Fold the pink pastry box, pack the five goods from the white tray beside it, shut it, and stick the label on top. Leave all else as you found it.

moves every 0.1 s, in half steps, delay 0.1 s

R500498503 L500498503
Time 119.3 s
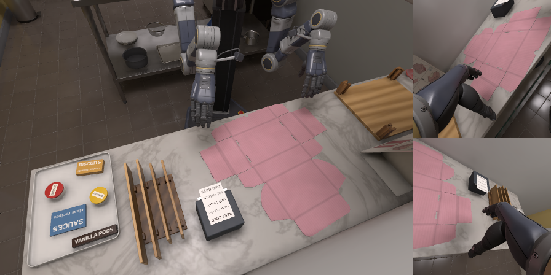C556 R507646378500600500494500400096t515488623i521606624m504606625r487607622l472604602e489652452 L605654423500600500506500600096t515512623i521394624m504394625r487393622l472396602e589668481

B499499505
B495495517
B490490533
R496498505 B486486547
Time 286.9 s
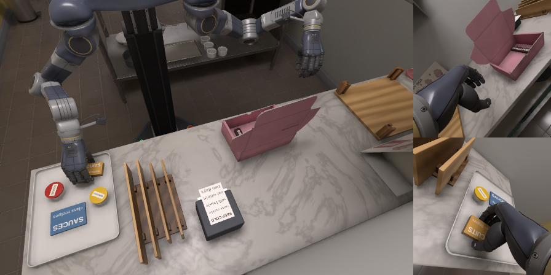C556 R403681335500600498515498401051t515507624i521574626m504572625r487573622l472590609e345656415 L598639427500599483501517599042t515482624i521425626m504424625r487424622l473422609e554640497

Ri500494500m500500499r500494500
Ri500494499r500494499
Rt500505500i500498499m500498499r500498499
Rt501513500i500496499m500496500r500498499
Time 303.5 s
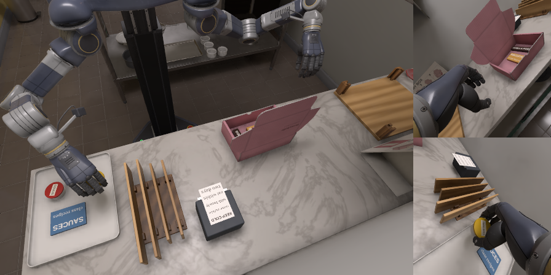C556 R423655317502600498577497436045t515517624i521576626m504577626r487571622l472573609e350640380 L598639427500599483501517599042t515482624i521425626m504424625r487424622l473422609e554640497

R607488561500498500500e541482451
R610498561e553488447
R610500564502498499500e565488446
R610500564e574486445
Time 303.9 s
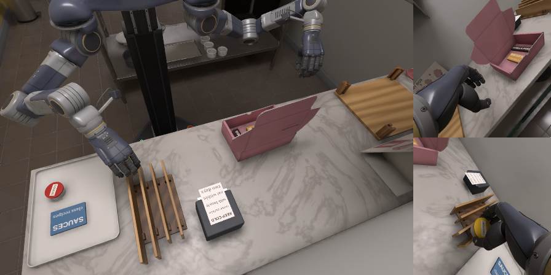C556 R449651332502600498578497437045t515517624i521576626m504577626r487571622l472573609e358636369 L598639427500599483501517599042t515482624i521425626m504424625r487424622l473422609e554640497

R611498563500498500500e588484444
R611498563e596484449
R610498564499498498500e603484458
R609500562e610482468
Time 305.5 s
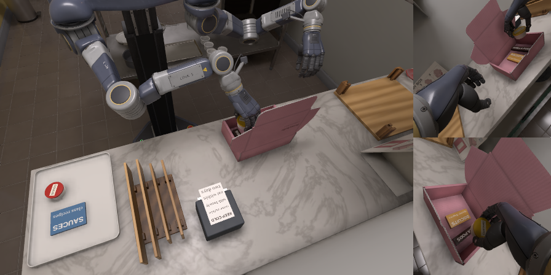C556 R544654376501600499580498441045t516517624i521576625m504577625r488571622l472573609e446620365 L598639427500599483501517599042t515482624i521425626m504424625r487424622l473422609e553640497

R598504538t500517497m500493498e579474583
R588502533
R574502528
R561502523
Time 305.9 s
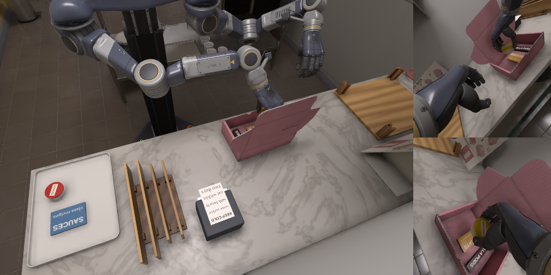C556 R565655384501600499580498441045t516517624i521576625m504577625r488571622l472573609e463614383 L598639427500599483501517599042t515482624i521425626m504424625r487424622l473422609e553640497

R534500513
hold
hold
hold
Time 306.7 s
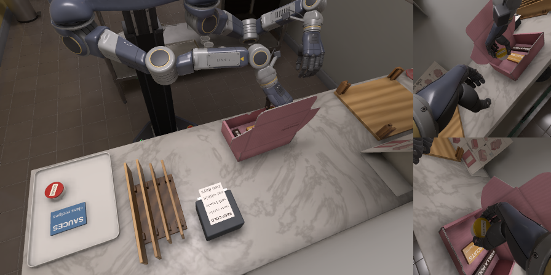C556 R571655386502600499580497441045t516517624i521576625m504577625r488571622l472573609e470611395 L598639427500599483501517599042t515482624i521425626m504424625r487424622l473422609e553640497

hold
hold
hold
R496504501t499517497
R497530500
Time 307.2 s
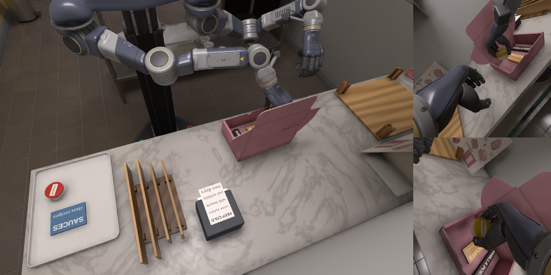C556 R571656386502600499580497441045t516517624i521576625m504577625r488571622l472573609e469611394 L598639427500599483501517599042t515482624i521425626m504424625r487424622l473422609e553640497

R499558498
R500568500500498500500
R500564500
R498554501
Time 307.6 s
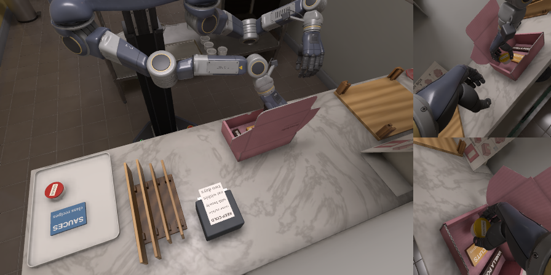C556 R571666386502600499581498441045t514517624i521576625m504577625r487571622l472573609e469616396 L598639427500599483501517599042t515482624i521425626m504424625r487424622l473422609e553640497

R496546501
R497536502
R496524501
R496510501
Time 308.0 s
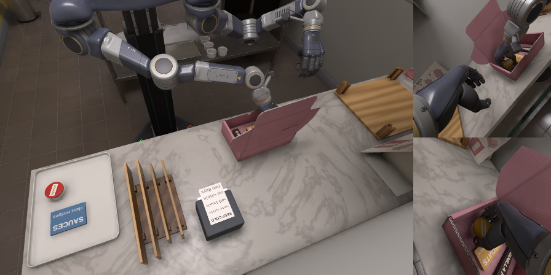C556 R572677386502600499581498441045t514517624i521576625m504577625r487571622l472573609e470621399 L598639427500599483501517599042t515482624i521425626m504424625r487424622l473422609e553640497

hold
hold
hold
Rt501509499i500495499m500496499
Rt501500500i500499500m500499500
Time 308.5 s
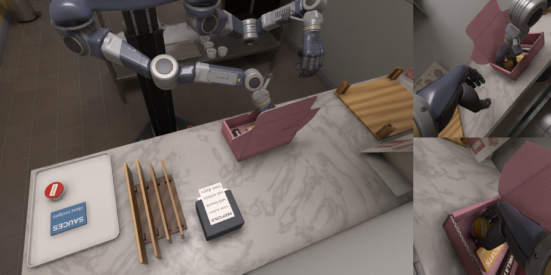C556 R572679386502600499581497441045t514517624i521576625m504577625r487571622l472573609e470621399 L598639427500599483501517599042t515482624i521425626m504424625r487424622l473422609e553640497

Rt500499500i500501500m500501500r500502500l500502500
Rt500498500i500503500m500503500r500503500l500503500
Rt499497500i500504500m500504500r500505500l500505500
Rt500492500i500508500m500508500r500512500l500512500
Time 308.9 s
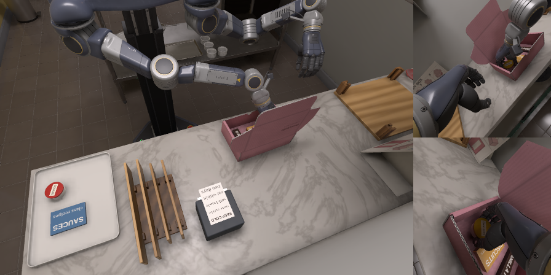C556 R572679386502600499581497441050t515514624i521578625m504580625r487573622l472575609e470621399 L598639427500599483501517599042t515482624i521425626m504424625r487424622l473422609e553640497

Rt500490500i500510500m500509500r500514500l501513500
Rr500512500
Rt500497500
Rl500502499
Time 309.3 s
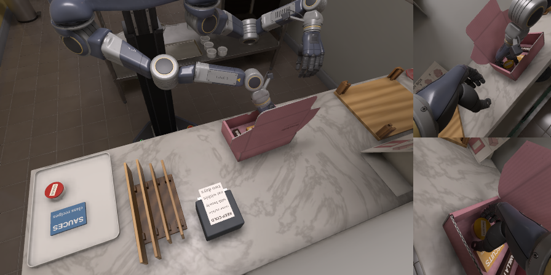C556 R572679386502600499581497441069t515505624i521588625m504589625r487588622l473589609e470621399 L598639427500599483501517599042t515482624i521425626m504424625r487424622l473422609e553640497

hold
hold
R495478503
R496442505l500499501
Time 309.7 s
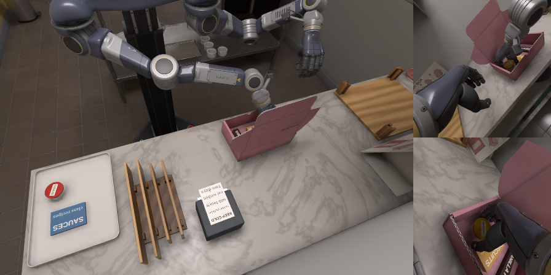C556 R572679386502600499581497441069t514505624i521589625m504589625r487589622l473590608e470621399 L598639427500599483501517599042t515482624i521425626m504424625r487424622l473422609e553640497

R490418503
R480410500500502500500l500499500e492466464
R460428489l500501500e479476444
R436458479500504500500e459498421
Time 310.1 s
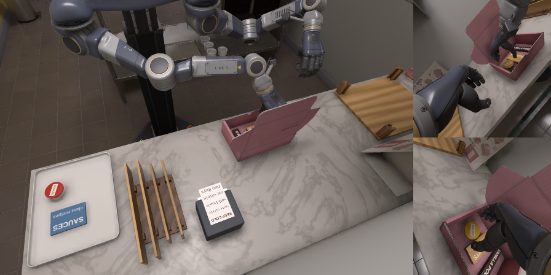C556 R569661386503600498580497441069t514505625i521589625m504589625r487589622l473589609e468616393 L598639427500599483501517599042t515482624i521425626m504424625r487424622l473422609e553640497

R417482471500506500500
R401488465501506502500
R388486460501506502500
R381486457501506502500e413518422
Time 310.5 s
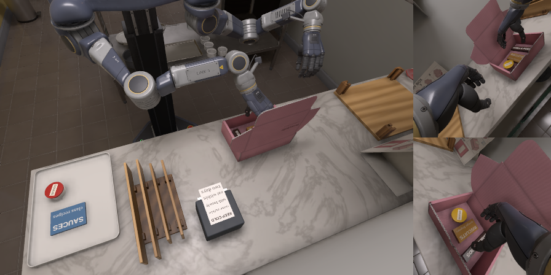C556 R551657379503600498578496437069t514505625i521589625m504589625r487589622l472591609e456618374 L598639427500599483501517599042t515482624i521425626m504424625r487424622l473422609e553640497

R378488457501508502500e410512432
R378488457501508502500e408514443
R378488457501508502500e405516453
R380488456502508503500e400514461
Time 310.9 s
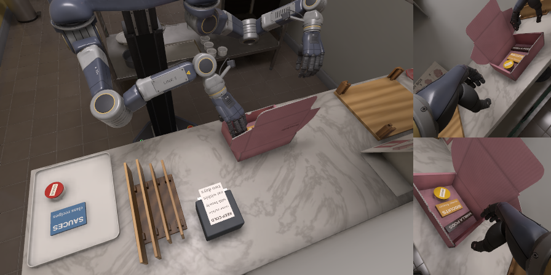C556 R525654369503600498574496433069t514505625i521589625m504589625r487589622l472591609e435622359 L598639427500599483501517599042t515482624i521425626m504424625r487424622l473422609e553640497

R381488455502508503500e400516471
R381488450501508502500e396514478
R383492446501510502500e392514486
R387496438501512502500e394514497
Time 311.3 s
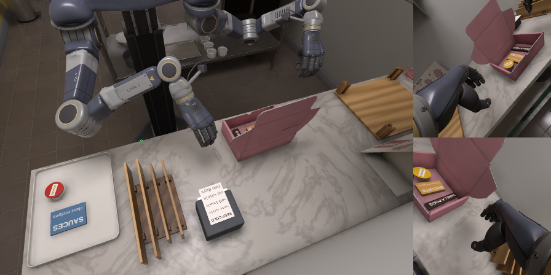C556 R499651358503600498570497428069t514505625i521589625m504589625r487589622l472591609e412626352 L598639427500599483501517599042t515482624i521425626m504424625r487424622l473422609e553640497

R391498433501514502500e396514506
R392498432501516502500e399514513
R392498432500516500500e400512522
R393498429498516501500e405512529
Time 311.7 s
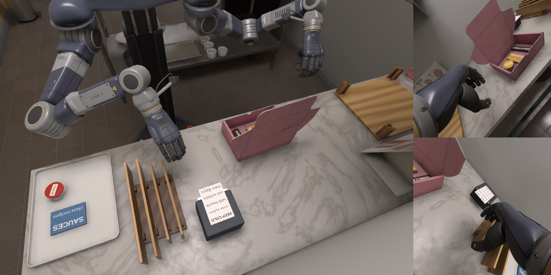C556 R476651344502600498561497421069t514505625i521589625m504589625r487589622l472591609e389629353 L598639427500599483501517599042t515482624i521425626m504424625r487424622l473422609e553640497

R393500429500516503500e413512533
R394500431500516500500e419510538
R396498430500516500500e426508541
R396498430500516500500e436508541
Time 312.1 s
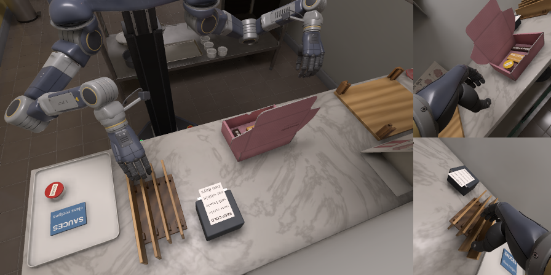C556 R453651328502600498551497414069t514505625i521589625m504589625r487589622l472591609e369632360 L598639427500599483501517599042t515482624i521425626m504424625r487424622l473422609e554641497

R393500429500516500500e443504541
R394502431500516500500
R394502431500516500500
R396512434498516501500
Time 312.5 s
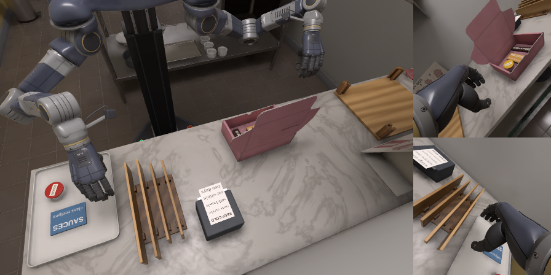C556 R433651314502600498542497409069t514505625i521589625m504589625r487589622l472591609e356634369 L598639427500599483501517599042t515482624i521425626m504424625r487424622l473422609e553640497

R395526440498514501500e470508534
R399540445500510500500e472514537
R403552451500508500500e481522536
R423566464498506501500e492530533
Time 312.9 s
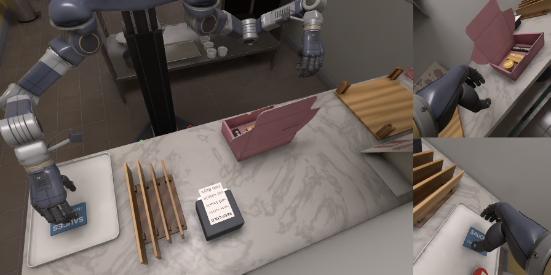C556 R408658299501600498532498405069t514505625i521589625m504589625r487589622l472591609e349636377 L598639427500599483501517599042t515482624i521425626m504424625r487424622l473422609e554640497

R447574477498504501500e499534530
R472554488e501524519
R490522497
hold
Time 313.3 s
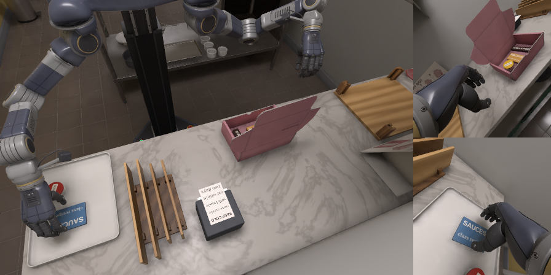C556 R398671294501600498530498405069t514505625i521589625m504589625r487589622l472591609e348642383 L598639427500599483501517599042t515482624i521425626m504424625r487424622l473422609e553640497

R500498503
hold
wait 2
R500498500
hold
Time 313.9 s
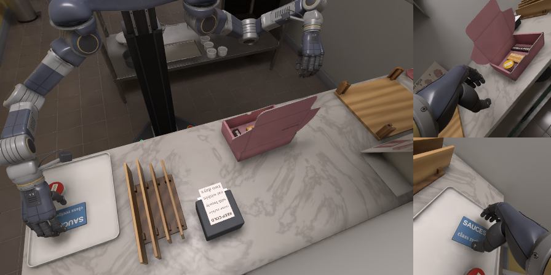C556 R398671294501600498530497405069t514505625i521589625m504589625r487589622l472591609e348642383 L598639427500599483501517599042t515482624i521425626m504424625r487424622l473422609e554640497

R501498502
hold
hold
R497508502t501494500i500506500m500506500r500506500l500505498
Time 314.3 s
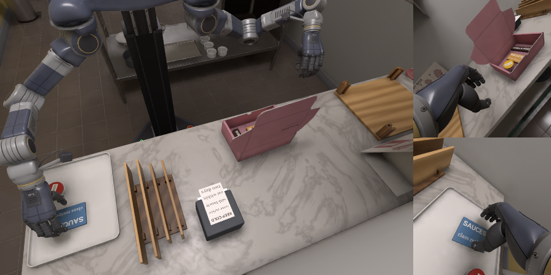C556 R398671294501600498530497405069t514505625i521589625m504589625r487589622l472591609e348642383 L598639427500599483501517599042t515482624i521425626m504424625r487424622l473422609e554640497

R498518504500498500500t501488500i500509501m500512500r500511500l500509496
R496522505500496500500r500510500
R496522505500494500500i500506500r500506500
R499526506l500502499
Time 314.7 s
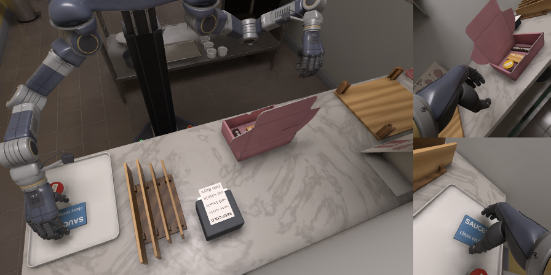C556 R398674295501600498532498405091t515493625i521598626m504600625r487600622l472599605e349644384 L598639427500599483501517599042t515482624i521425626m504424625r487424622l473422609e554640497

R499530506500496500500
R498532504
R498528501
R498516501
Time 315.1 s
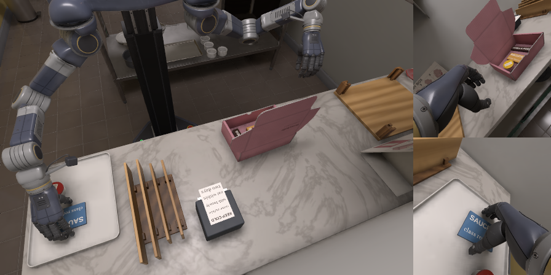C556 R398680295501600498534498406093t515493624i521601626m504601625r487601622l472601604e350647387 L598639427500599483501517599042t515482624i521425626m504424625r487424622l473422609e554640497

hold
Rt500501500
Rm501500500
Rt500505500i500497500m501496500r500497500l500498501
Rt500506500i500496499m500495500r500496500
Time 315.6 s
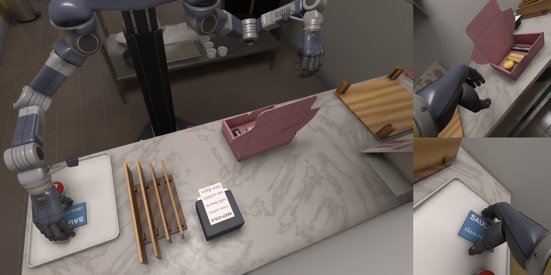C556 R398681295500600497534497406094t515492624i521601626m504601625r487601622l472601604e350648387 L598639427500599483501517599042t515482624i521425626m504424625r487424622l473422609e554640497

Rt500507500r500496500l500498501
Rt500509501i500496500m500494501r500496500l500498501
Rt500509501i500494500r500496500
Rt500509501i500493500m500494500r500496500l500498501
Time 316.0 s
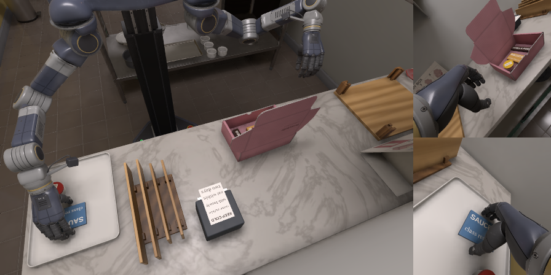C556 R398681296500600498534498406089t515494624i521596625m504599625r487596622l472598606e350648387 L598639427500599483501517599042t515482624i521425626m504424625r487424622l473422609e554640497

Rr500496500l500497501
R498508501t500509501i500494500r500496500
Ri500494501m500494501r500496500l500498501
R498508501499500498500i500494501r500496500l500493502
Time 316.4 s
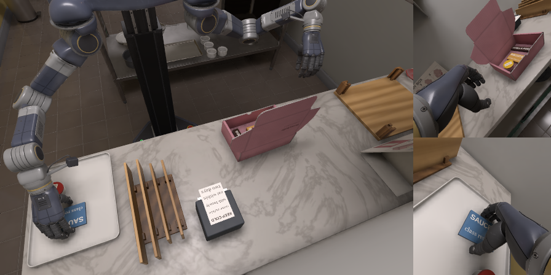C556 R398681296500600498534498406083t515495624i521589625m504596625r487591622l472595607e350648387 L598639427500599483501517599042t515482624i521425626m504424625r487424622l473422609e554640497

Rt500504501i500494500r500495500l500489502
R498508501i500496500m500495500r500495500
Ri500496500r500495500l500494500
Rt500503501i500495500m500495500r500495500l500494500
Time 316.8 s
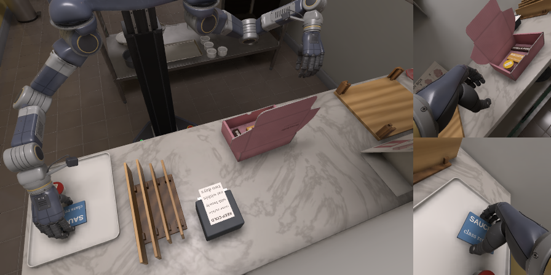C556 R398681295501600498534497406078t515495624i521583626m504593625r488585622l472584609e350648387 L598639427500599483501517599042t515482624i521425626m504424625r487424622l473422609e554640497

Rm500495500r500495500l500494500
Rt500503501m500495500r500495500l500494500
Rt500502501i500495500m500495500r500501500l500494500
Rm500495500l500494500
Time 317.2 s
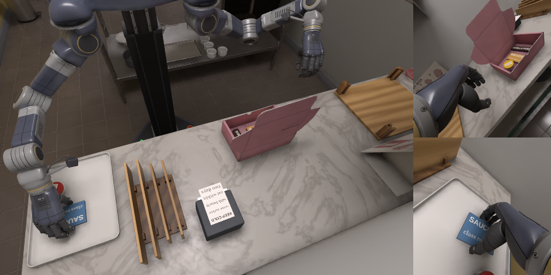C556 R398681295501600497534497406076t515494624i521582626m504589625r487581622l472578609e350648387 L598639427500599483501517599042t515482624i521425626m504424625r487424622l473422609e554640497

Rt500501500i500499500m500495500l500494500
Rm500495500l500494500
Rm500495500l500495500
Rl501495500
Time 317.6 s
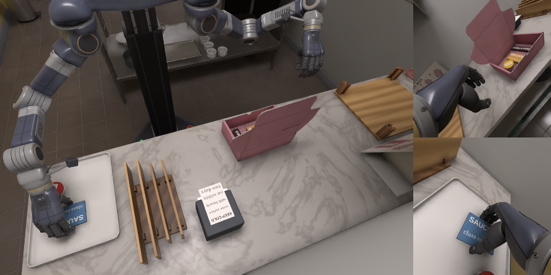C556 R398681295501600497534497406074t515495624i521581626m504584625r487582622l472571609e350648387 L598639427500599483501517599042t515482624i521425626m504424625r487424622l473422609e554640497

Rm500495500l501495500
Rm500495500l500495500
Rl500495500
Rm500495500l500495500
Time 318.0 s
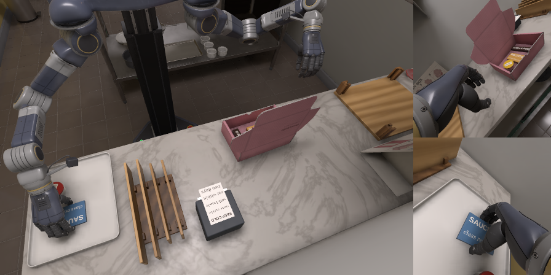C556 R398681295501600497534497406073t515494624i521581626m504583625r487582622l473564609e350648387 L598639427500599483501517599042t515482624i521425626m504424625r487424622l473422609e554640497

Rt500503501m500499500l499501501
Rt500510502i500496500m500498500r500499500l500518500
Rt500517502i500493499m500496499r500498500
Rt501521502i500490499m501494499
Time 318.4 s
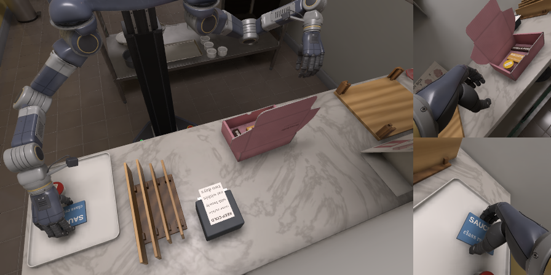C556 R398681295501600497534497406073t515495624i521581626m504583626r487582622l472565610e350648387 L598639427500599483501517599042t515482624i521425626m504424625r487424622l473422609e554640497

Rr500497499
hold
hold
Ri499491499r500498500
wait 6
R498504501
R498476501
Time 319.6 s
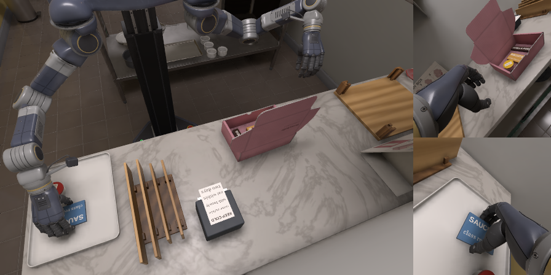C556 R398681295501600498534498406070t515496625i521580625m504581625r487580621l472578609e350648387 L598639427500599483501517599042t515482624i521425626m504424625r487424622l473422609e554640497

R502442503e488472487
R522416514499496498500e486460478
R547408528500490500500e493460470
R568412537500486500500e501464467
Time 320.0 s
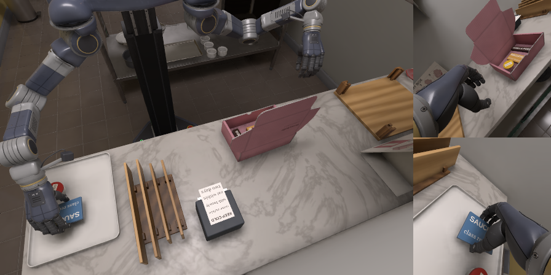C556 R400671296501600498535497406069t515497625i521581625m504582625r487579621l472578609e348643384 L598639427500599483501517599042t515482624i521425626m504424625r487424622l473422609e554640497

R582422542500484500500t500517501i500490499m500495499r500499500e509464461
R592438550500478500500e516470461
R598454558500472500500e522478462
R601474565500466500500e526488467
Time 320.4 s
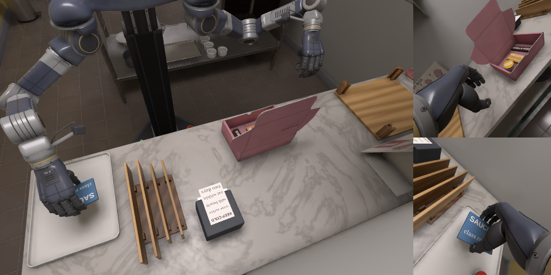C556 R417654305501600498547497412069t515497625i521581625m504582625r487579621l472578609e350635376 L598639427500599483501517599042t515482624i521425626m504424625r487424622l473422609e554640497

R602490570502462499500e532500470
R602498570502460499500e537502469
R602500570499460498500e540498466
R602498570499460498500e546494465
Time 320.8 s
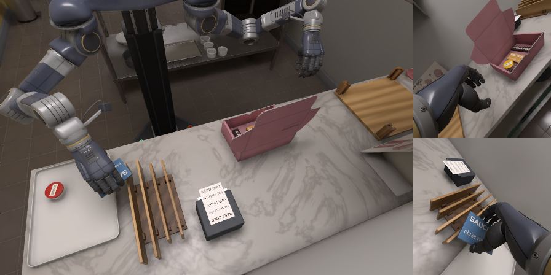C556 R440651320502600498569498428069t515497625i521581625m504582625r487579621l472578609e357634369 L598639427500599483501517599042t515482624i521425626m504424625r487424622l473422609e553640497

R600498571502460499500e554494462
R600500571502460499500e561494461
R602500570499460498500e569494463
R602498570499460498500e578490464
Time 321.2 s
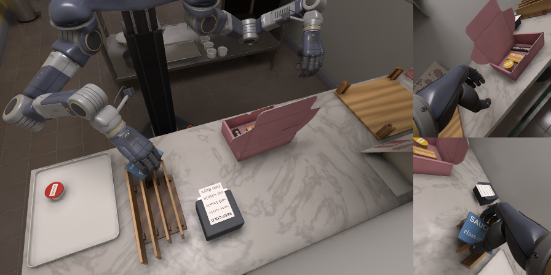C556 R460651333502600499586498449069t515497625i521581625m504582625r487579621l472578609e368632361 L598639427500599483501517599042t515482624i521425626m504424625r487424622l473422609e554640497

R600500568502462499500e583490468
R600500568502462499500e586490473
R598502565499462498500e591488479
R597504561499466498500e593490485
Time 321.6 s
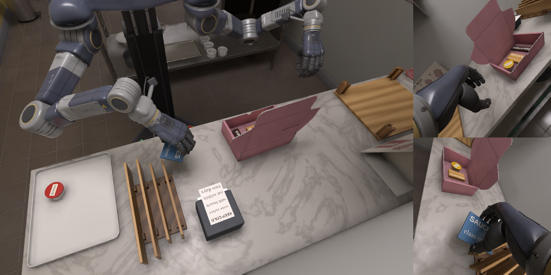C556 R485651350502600500598498480069t515497625i521581625m504582625r487579621l472578609e386630353 L598639427500599483501517599042t515482624i521425626m504424625r487424622l473422609e553640497

R598506555500468497500e596490493
R598508548500472497500e596492500
R596512542499474498500e596490507
R597514539499476498500e595494516
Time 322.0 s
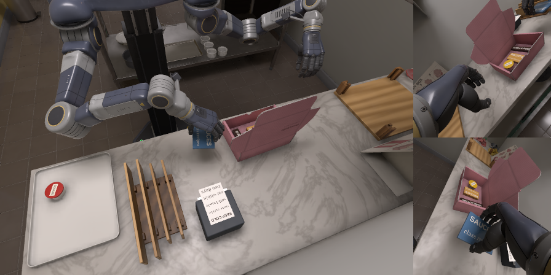C556 R508653362503600500600497505069t515497625i521581625m504582625r487579621l472578609e407627352 L598639427500599483501517599042t515482624i521425626m504424625r487424622l473422609e553640497

R597516536500478497500e595492523
R597516536500478497500e595490530
R596516535499476498500e597488539
R596516535499476498500e599486549
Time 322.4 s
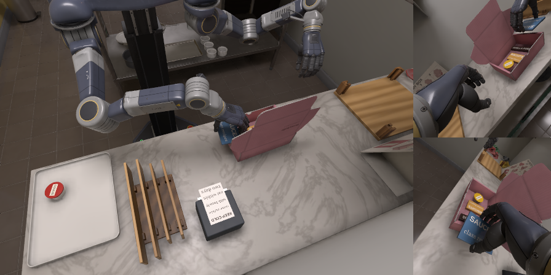C556 R530656371503600501597497523069t515497625i521581625m504582625r487579621l472578609e428625356 L598639427500599483501517599042t515482624i521425626m504424625r487424622l473422609e553640497

R589514532499480498500e594482556
R554508520499488498500
hold
hold
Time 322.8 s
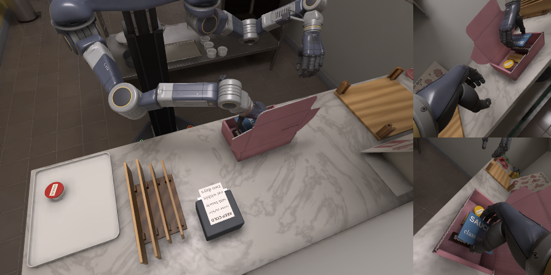C556 R548660377502600501593498538069t515497625i521581625m504582625r487579621l472578609e447622366 L598639427500599483501517599042t515482624i521425626m504424625r487424622l473422609e553640497

R495498496500502497500
hold
R500504503
R505526504
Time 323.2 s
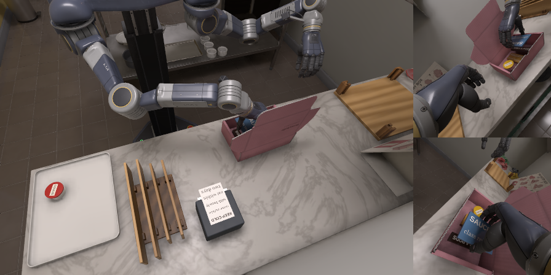C556 R548660377503600501593496537069t515497625i521581625m504582625r487579621l472578609e447622366 L598639427500599483501517599042t515482624i521425626m504424625r487424622l473422609e553640497

R512552503
R508564501
R501562502
R497548500
